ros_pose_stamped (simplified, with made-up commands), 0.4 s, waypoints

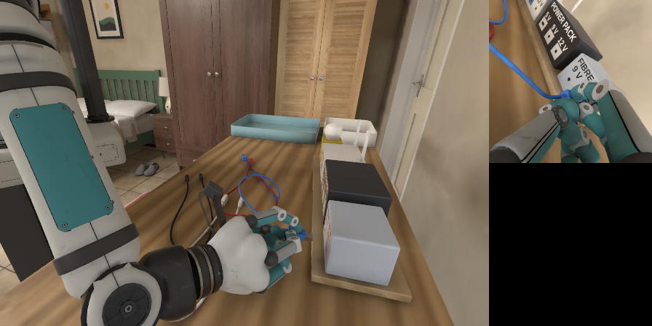R 626 382 901, 0 99 -14, 99 -3 -17, 21, tips 0 32 90, 12 -2 144, -2 -9 125, 8 -13 108, -12 -1 145. Base. Camera 833 140 1162, -75 52 -40, 57 82 1
pose: {position: {x: 0.6264, y: 0.3822, z: 0.9010}, orientation: {x: -0.579, y: -0.485, z: -0.423, w: 0.500}}
gripper: {position: 0.0211}
thumb: {thumb_x: 0.0000, thumb_y: 0.0316, thumb_z: 0.0904}
index: {index_x: 0.0120, index_y: -0.0023, index_z: 0.1441}
middle: {middle_x: -0.0017, middle_y: -0.0089, middle_z: 0.1246}
ring: {ring_x: 0.0078, ring_y: -0.0128, ring_z: 0.1079}
little: {little_x: -0.0115, little_y: -0.0012, little_z: 0.1445}
base: {forward: 0.0000, left: 0.0000, turn_left: 0.000}

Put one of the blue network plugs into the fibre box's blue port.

pose: {position: {x: 0.6263, y: 0.3822, z: 0.9010}, orientation: {x: -0.579, y: -0.486, z: -0.423, w: 0.500}}
gripper: {position: 0.0294}
thumb: {thumb_x: 0.0000, thumb_y: 0.0281, thumb_z: 0.0997}
index: {index_x: -0.0049, index_y: -0.0005, index_z: 0.1331}
middle: {middle_x: -0.0112, middle_y: -0.0153, middle_z: 0.1098}
ring: {ring_x: 0.0124, ring_y: -0.0165, ring_z: 0.0937}
little: {little_x: 0.0061, little_y: -0.0010, little_z: 0.1337}
base: {forward: -0.0001, left: 0.0002, turn_left: 0.000}
